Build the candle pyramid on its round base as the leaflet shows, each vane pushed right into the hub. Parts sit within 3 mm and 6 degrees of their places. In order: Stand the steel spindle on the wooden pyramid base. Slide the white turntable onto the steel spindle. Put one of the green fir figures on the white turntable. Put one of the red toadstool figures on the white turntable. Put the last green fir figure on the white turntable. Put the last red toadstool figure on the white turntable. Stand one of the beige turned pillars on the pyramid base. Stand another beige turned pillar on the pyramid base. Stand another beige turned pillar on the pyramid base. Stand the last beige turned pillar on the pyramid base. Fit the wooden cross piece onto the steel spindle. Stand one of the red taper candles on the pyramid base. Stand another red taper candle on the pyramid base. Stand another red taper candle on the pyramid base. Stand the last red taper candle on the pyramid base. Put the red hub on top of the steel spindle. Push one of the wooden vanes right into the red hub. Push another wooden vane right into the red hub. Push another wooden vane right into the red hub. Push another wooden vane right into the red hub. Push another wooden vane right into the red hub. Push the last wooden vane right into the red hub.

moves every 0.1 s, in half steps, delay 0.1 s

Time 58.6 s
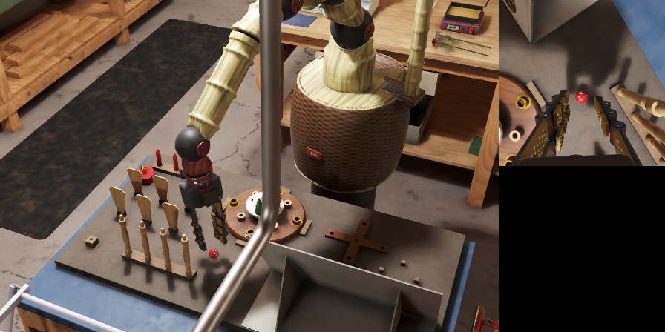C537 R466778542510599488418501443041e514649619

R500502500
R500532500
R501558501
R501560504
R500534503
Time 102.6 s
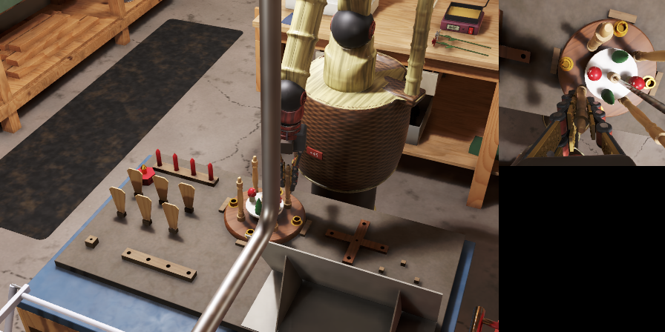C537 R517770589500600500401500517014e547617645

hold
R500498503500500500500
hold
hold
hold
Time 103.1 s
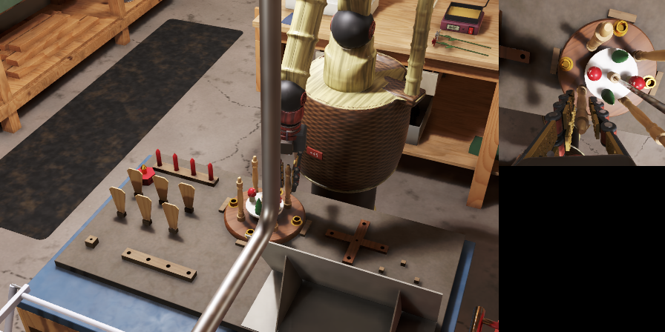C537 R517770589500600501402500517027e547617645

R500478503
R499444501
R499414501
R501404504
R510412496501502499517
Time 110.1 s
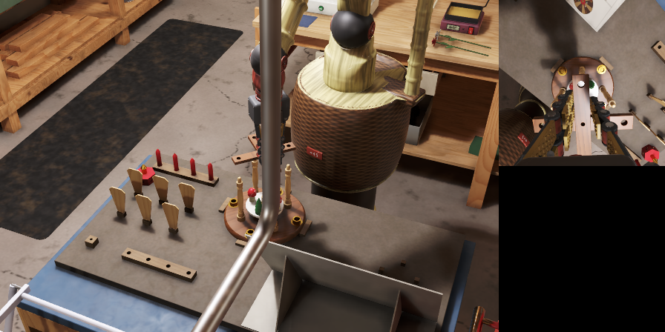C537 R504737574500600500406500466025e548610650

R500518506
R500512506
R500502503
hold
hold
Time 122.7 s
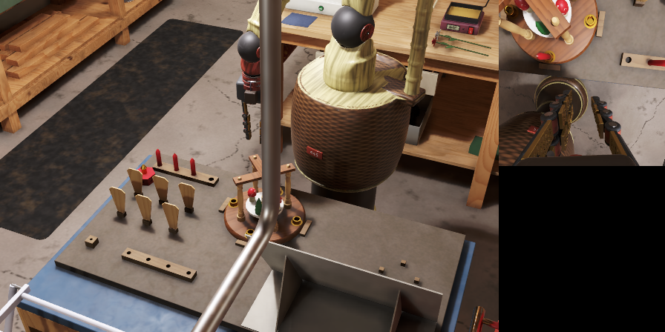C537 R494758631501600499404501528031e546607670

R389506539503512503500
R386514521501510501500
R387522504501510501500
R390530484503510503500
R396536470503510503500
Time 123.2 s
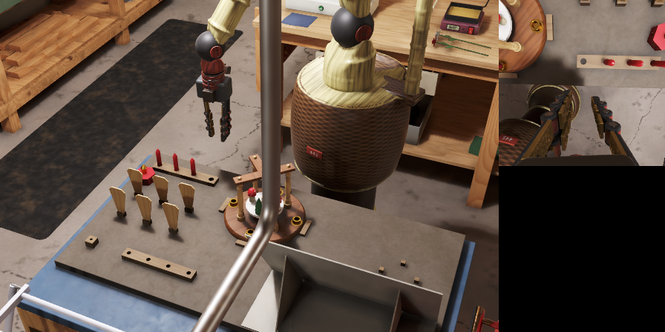C537 R465762637501600500407501537031e529613669

R412536464500508503500
R435530468500506503500
R461518479
R486506491
hold
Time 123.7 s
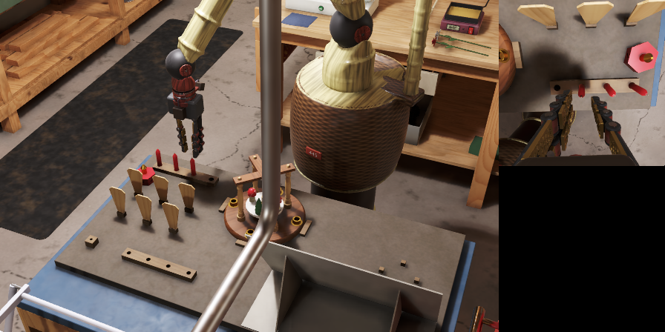C537 R447770630501600501409501542031e512624661

hold
hold
hold
hold
R503498497
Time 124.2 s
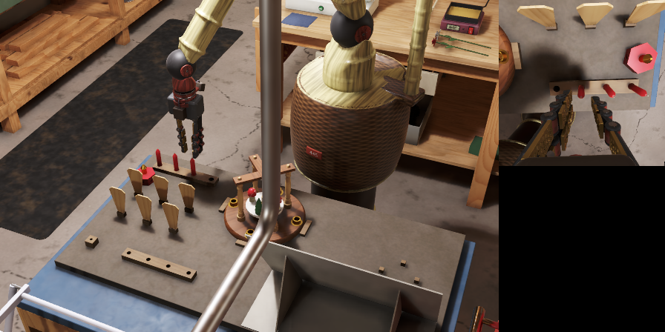C537 R448770629500600500409500541031e512624661

hold
hold
hold
R503538500
R503574500499502501500
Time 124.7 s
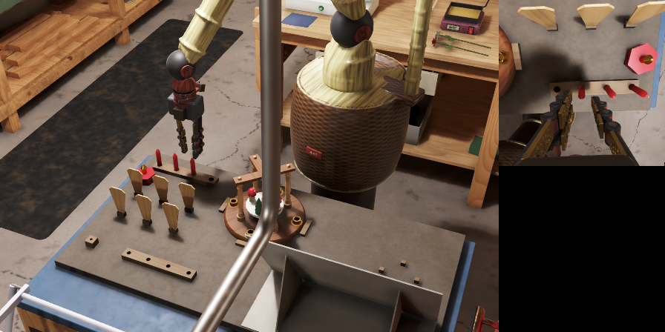C537 R448770629500600500409500541031e512624661

R504576502500502500500
R500542500
R504516502
R504502502
hold
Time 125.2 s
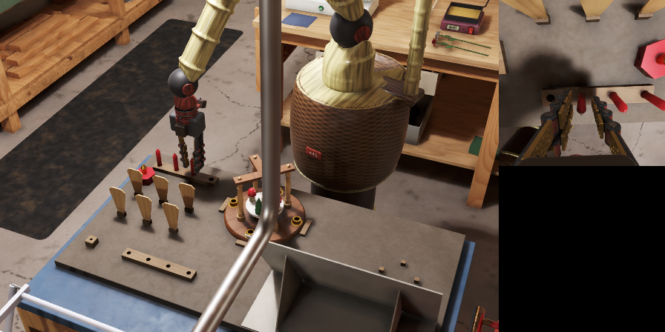C537 R448784629500600500409500542031e506632658

R503496500500500500469
hold
hold
hold
hold
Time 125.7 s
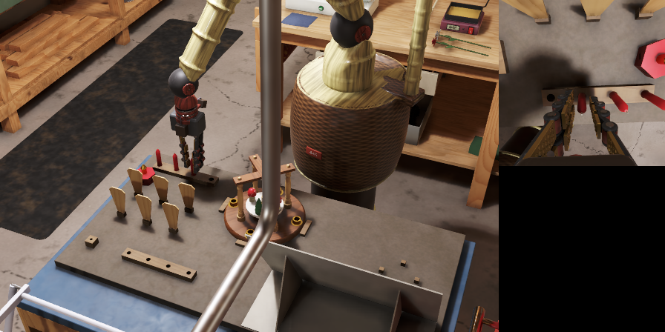C537 R448783629500600500409500542022e506632658

hold
hold
hold
R501496501
R501488501
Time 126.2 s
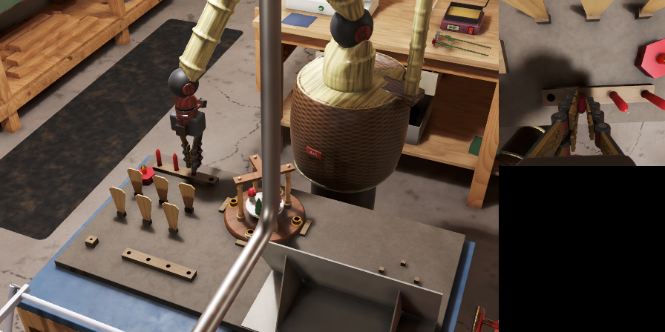C537 R448783629500600500409500542011e506632658

R503480500
R503470500
R506464497
R516446482
R533436465
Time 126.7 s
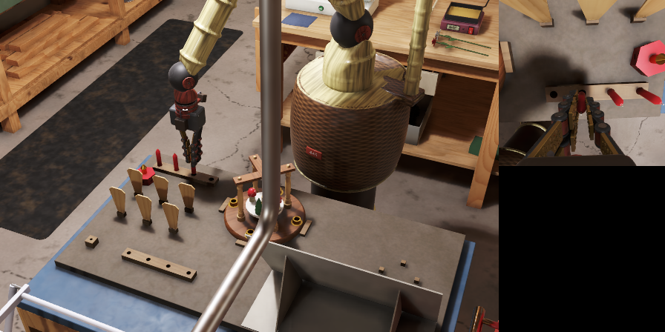C537 R448778629500600500409500542011e508629659

R549448444
R564476430
R568492421
R568492421
R568492424
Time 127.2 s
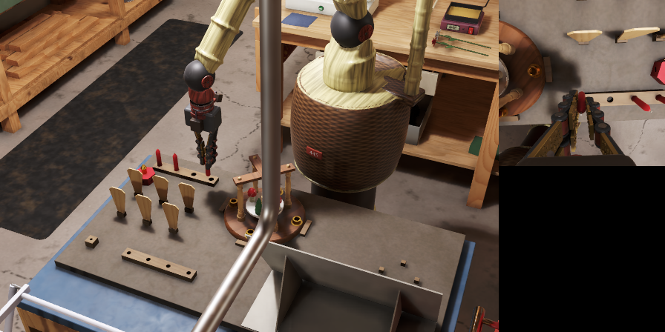C537 R462769612500600501409499542011e518623654

R568494424
R567502425
R559512432
R539520456
R516524482
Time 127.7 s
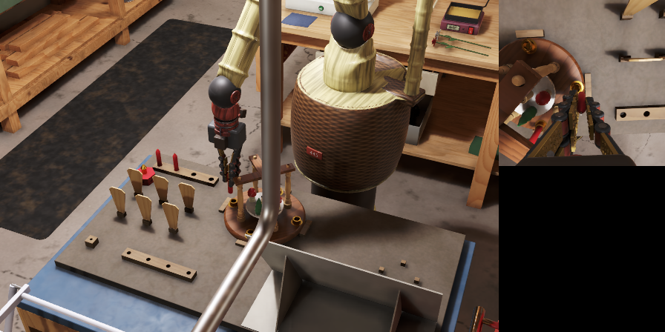C537 R478771594500600501409499542011e526623645

R503516500
hold
hold
hold
hold
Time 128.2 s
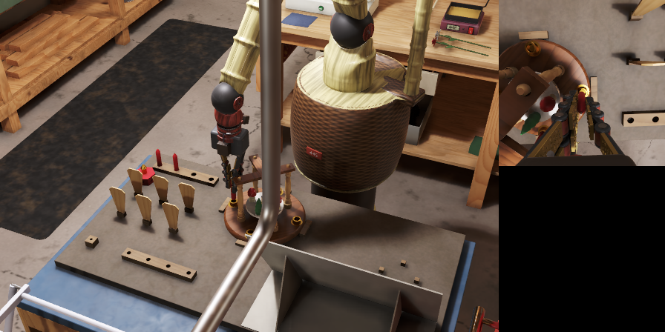C537 R479774593500600500409500542011e526625642

hold
R500496503
R498496504
hold
hold
hold
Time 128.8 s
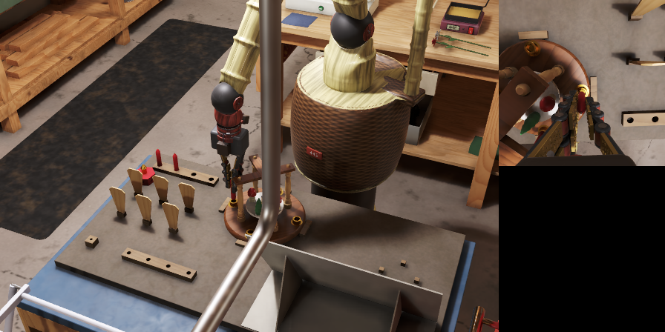C537 R479774593500600500409500542011e526625642

R500502503
R500508503
R501514504
R500516503
R500518503
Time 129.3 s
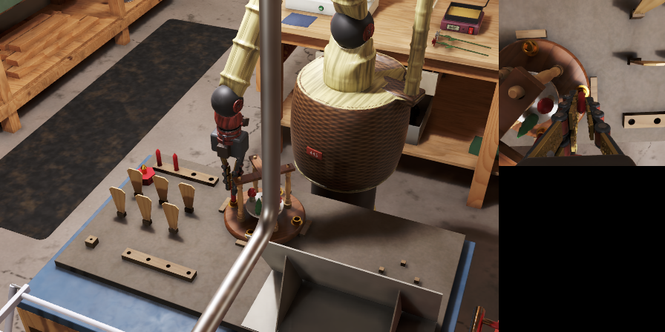C537 R479776593500600500409500542011e525626642

R500516503
R501508501
hold
hold
R500498503
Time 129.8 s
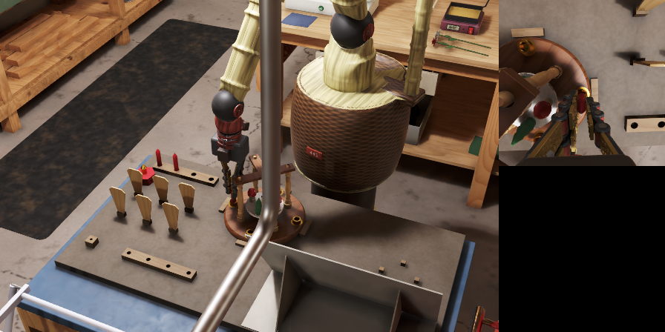C537 R479779593500600500409500542011e523628640

R500498503500500500513
hold
hold
hold
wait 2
R500490503
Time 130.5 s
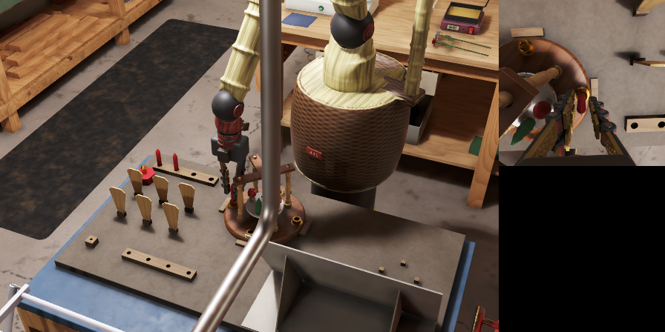C537 R479779593500600500409500542024e523628640

R500456503
R498420504500500500507
R485402514499504501500
R469414531500508500500
R443442550500510500500
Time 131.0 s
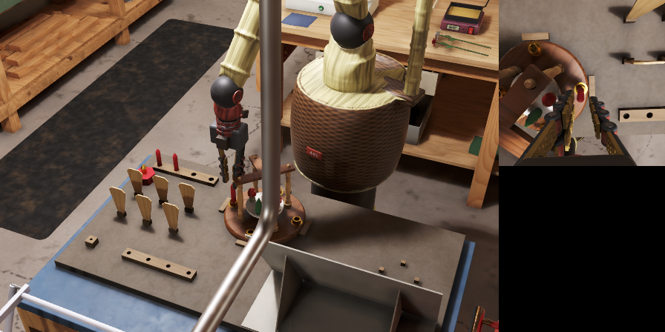C537 R478767594500600500410500543024e528621646

R424470565501510499500
R414488571501510499500
R412492573500510500500
R415496576501510501500
R416496577501510501500
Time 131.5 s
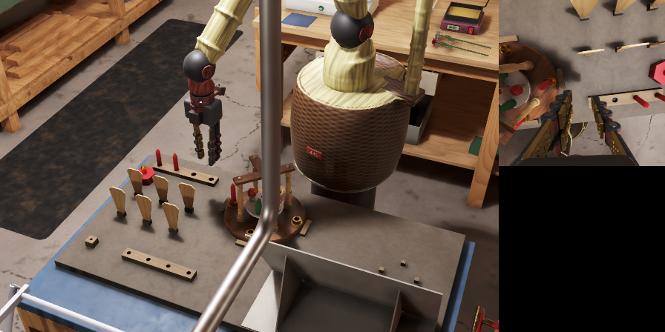C537 R460759609500600500414501551031e522619655

R416500574501510501500
R418506573501510501500
R416514572501510501500
R418522570501510501500
R422532569501510501500
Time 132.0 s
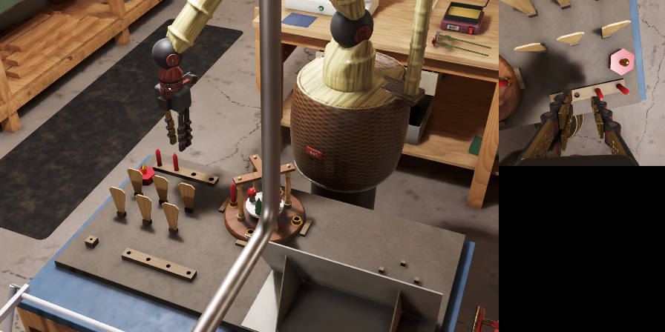C537 R440759625501600500418501557031e510623661

R427538565500510503500
R444536551500508503500
R463526534
R485512516
R497502506
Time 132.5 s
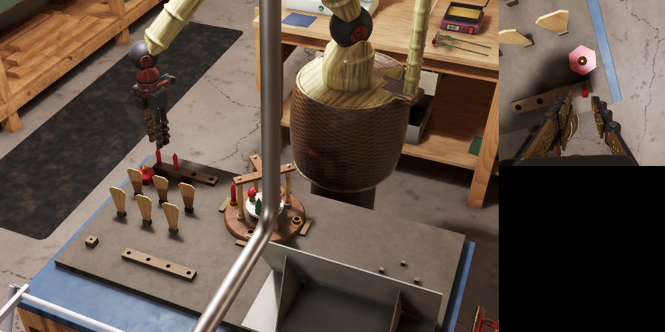C537 R421769641501600499423501564031e497632666

hold
R504496499501500501500
hold
hold
hold
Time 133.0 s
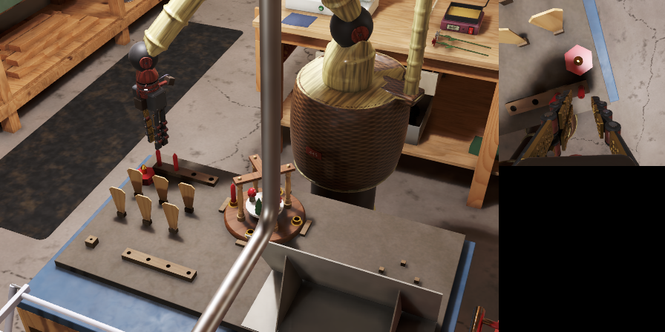C537 R420770642500600500423500564031e497632666

hold
hold
R504496499
hold
R504496499
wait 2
R503536500
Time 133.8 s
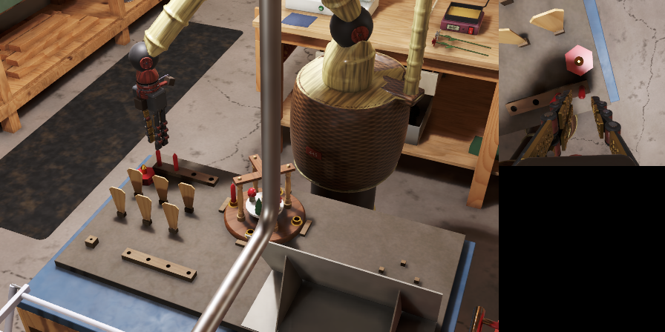C537 R421770642500600500423500564031e497632666

R503574500
R506578500
R501544499
R504514502
hold
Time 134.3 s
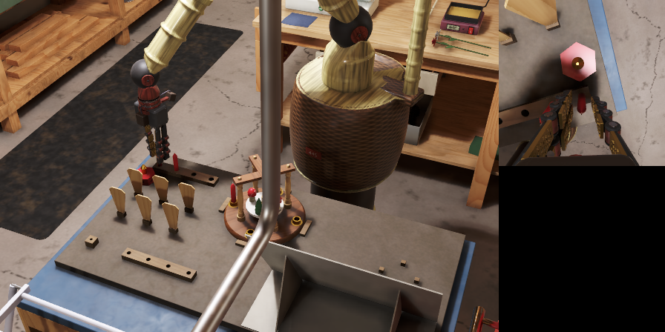C537 R420783641500600500423500564031e492640665

R504494502
R501496499500500500469
hold
Re504514499
hold
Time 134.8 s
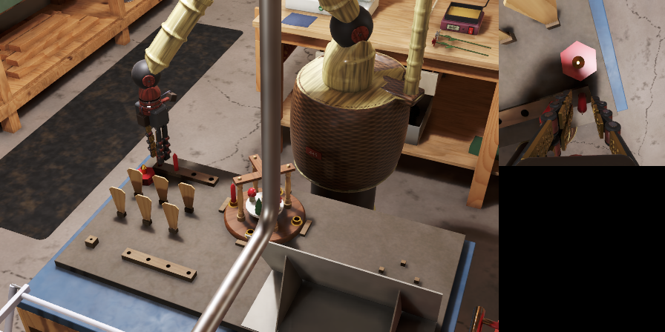C537 R421783641500600500423500564030e492640664

R504494502
hold
hold
hold
hold
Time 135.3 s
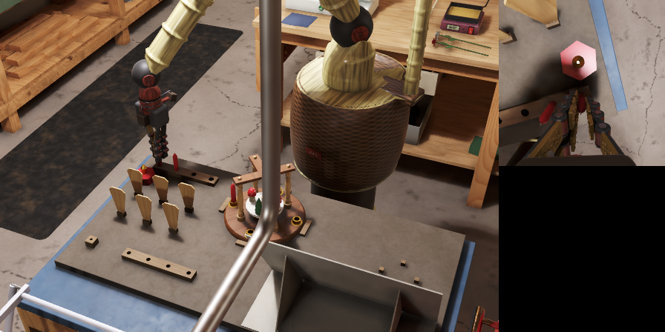C537 R421783642500600500423500564011e492640665

R503488500
R503480500
R503470500
R503462497
R502436482
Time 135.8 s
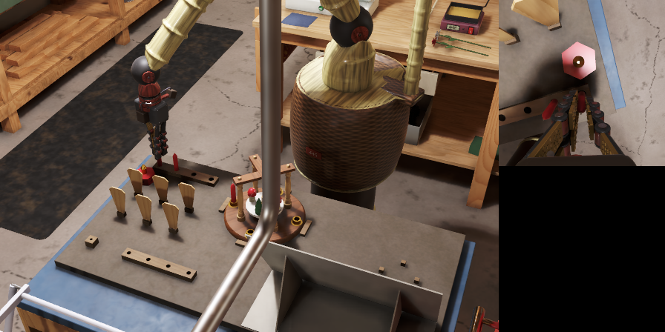C537 R421780642500600500423500564011e493639665

R502414460
R503414432
R507430410
R517448397
R523452395
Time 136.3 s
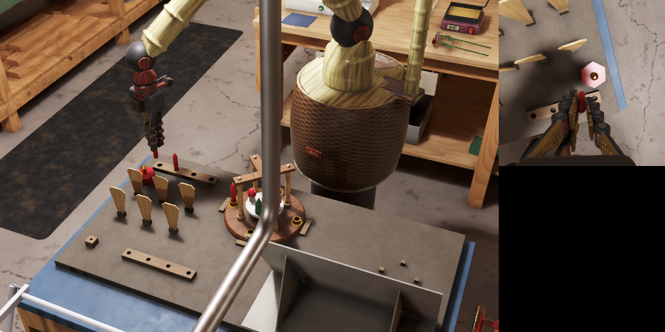C537 R421762626500600501423499564011e500632661

R537460398
R545464399
R556472402
R563480404
R569488407
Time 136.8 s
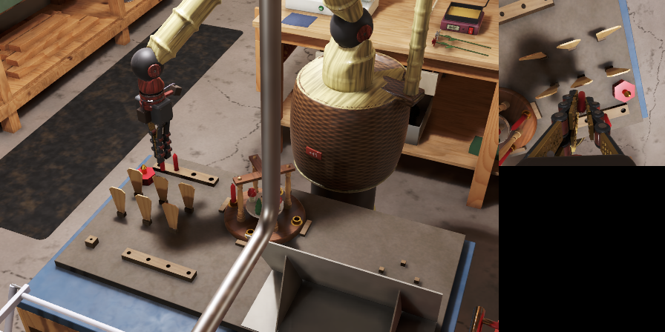C537 R432753600500600501423499564011e506629650

R573492411
R579498414
R583502419
R587508426
R591512433
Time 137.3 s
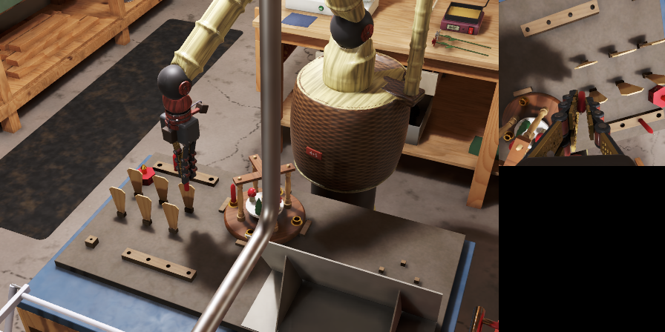C537 R451753578499600501423499564011e515628640

R596520442
R598526447
R601532459
R600538467
R598548480
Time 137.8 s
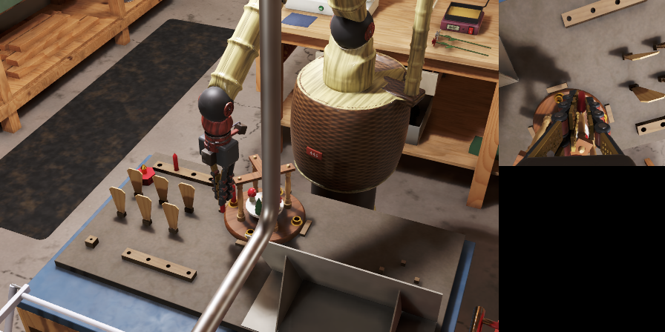C537 R473760564499600501423499564011e525628632

R588554490
R557550497
R524540500
R504522502
hold
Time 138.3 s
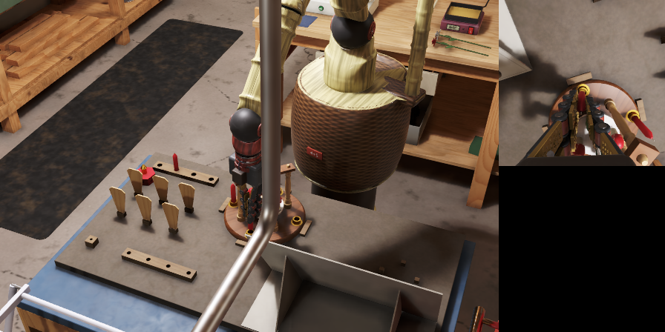C537 R491773560500600500423500564011e531631626

R500494503500502500500
hold
hold
hold
hold
R498498504
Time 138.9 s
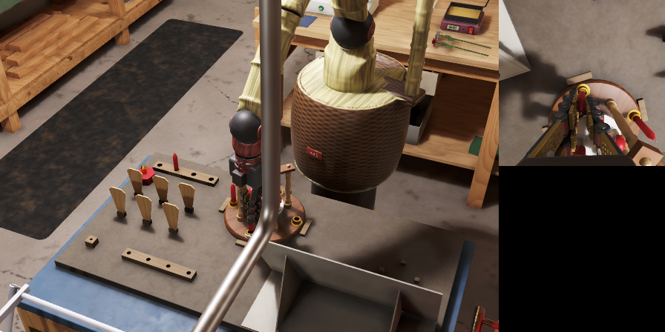C537 R491773560500600501424500565011e531632626

R497498506
hold
R498496504
hold
hold
R500502503
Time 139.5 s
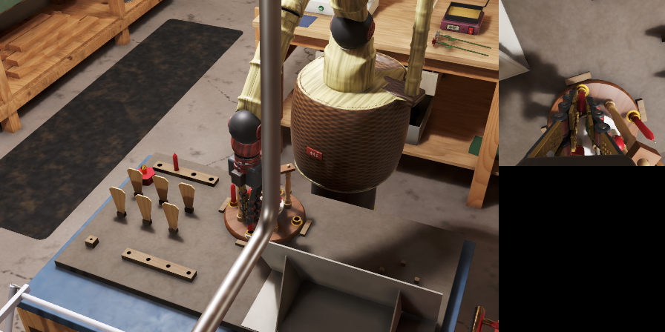C537 R491774561500600501424500565011e531632626

R500506503499498501500
R500514503
R500516503
R500518503
R500516503
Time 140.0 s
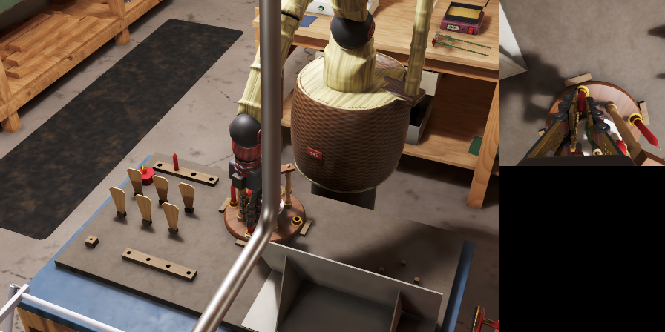C537 R491776561500600500423500564011e530633625

R500510503
hold
hold
R500500503500500500513
hold
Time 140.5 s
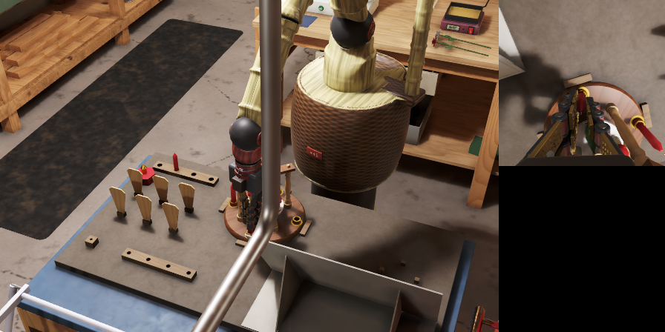C537 R491779561500600500423500564011e529635624

hold
hold
hold
hold
hold
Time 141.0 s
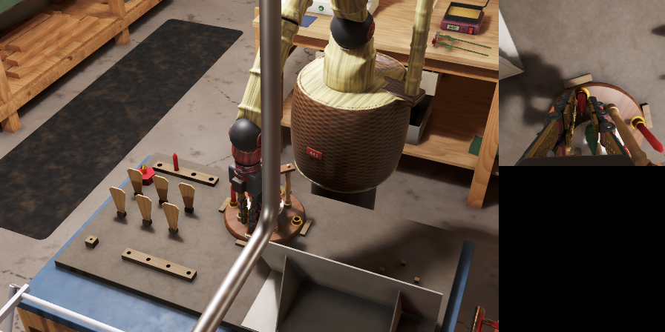C537 R491779561500600500423500564021e529635624

hold
R500474503
R499436501
R499400501500500500507
R501386504
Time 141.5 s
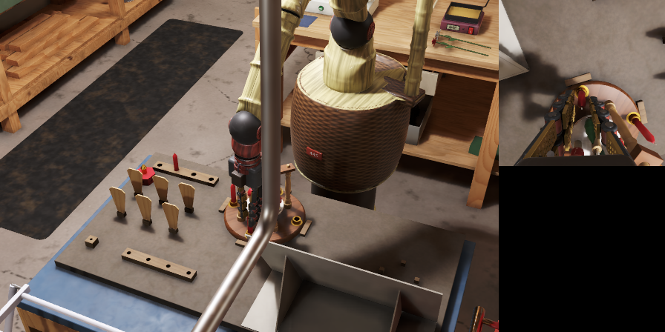C537 R491772561499600500423500564024e531632626

R498388510
R489394515
R473420536
R452452563
R437480588
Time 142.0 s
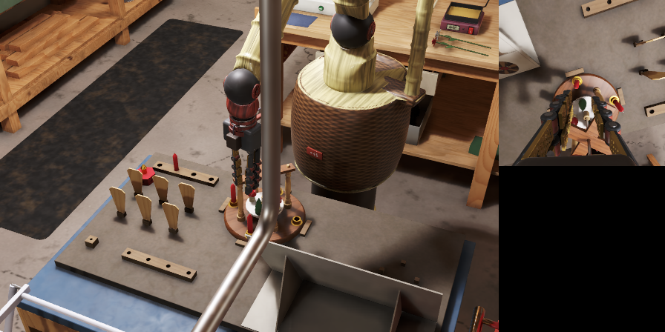C537 R488747565499600500423499564031e536619637

R431490593
R431494593500500500500
R434496591
R434500591
R432502592
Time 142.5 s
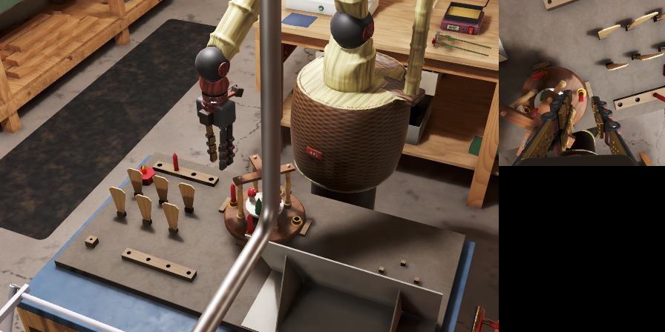C537 R472746586500600499423501564031e531616648

R432510592
R434516591
R435524589
R437532588
R440540585
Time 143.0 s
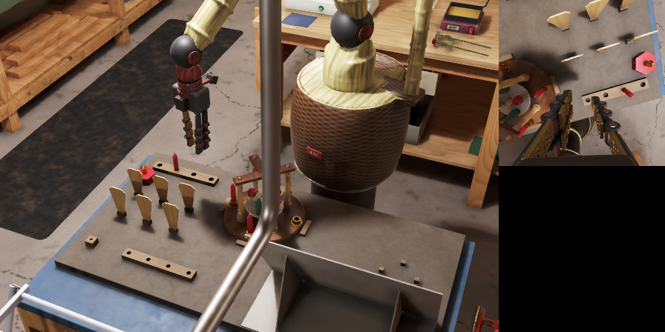C537 R453750611500600500423501564031e523617657

R441548581
R443554577
R446560574
R455558566
R467546550
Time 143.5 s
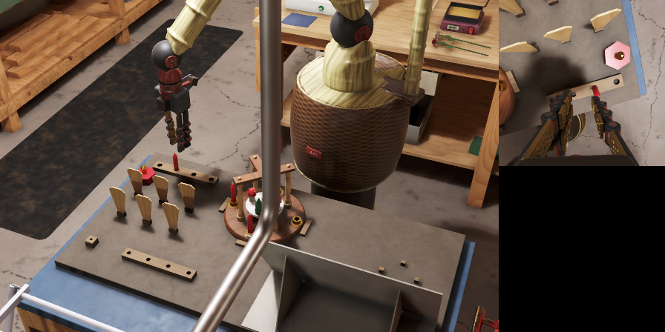C537 R438764630501600500423501564031e510624662

R480528529
R494510511
hold
hold
hold
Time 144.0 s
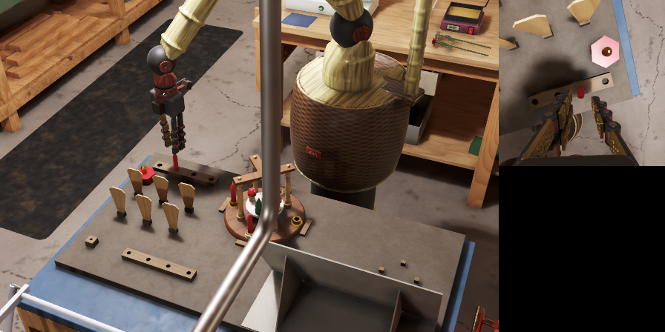C537 R434770636500600500423500564031e505628664

hold
hold
R504496499
hold
hold
hold
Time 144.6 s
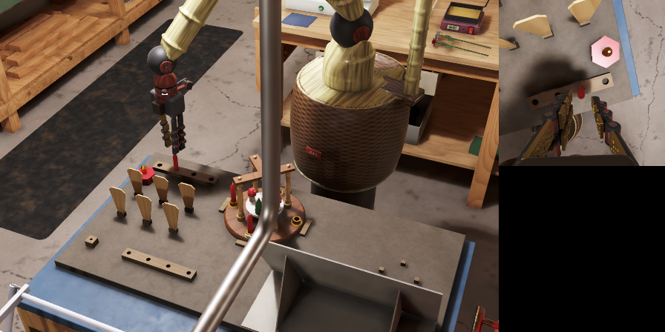C537 R434770636500600500423500564031e505628664

R503538500
R503574500
R506578500
R501544499
R504514502
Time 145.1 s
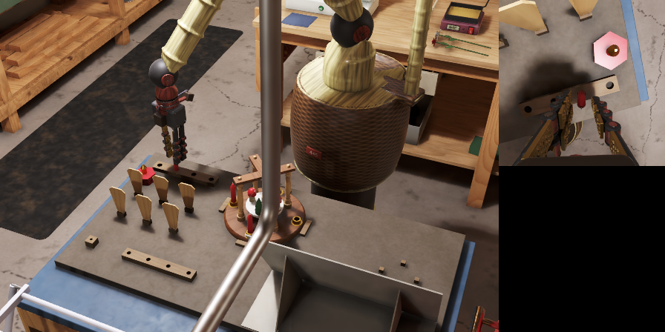C537 R434781635500600501423500564031e500634662

R507500502
hold
R503498500500500500469
R500498500
hold
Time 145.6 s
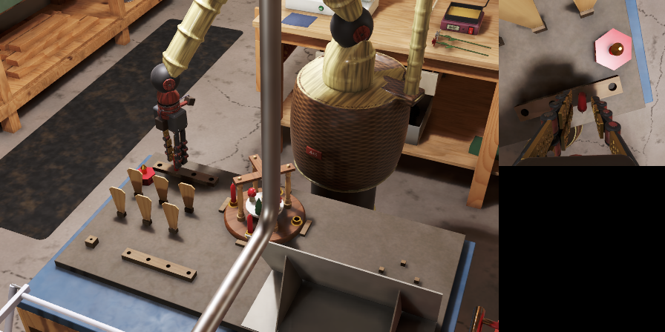C537 R435783635500600500423500564031e499635661

hold
hold
hold
hold
hold
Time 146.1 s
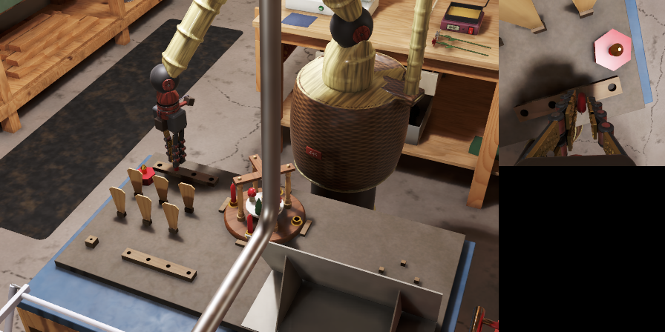C537 R434783635500600500423500564018e499636661

hold
hold
R503496500
R503488500
R503480500
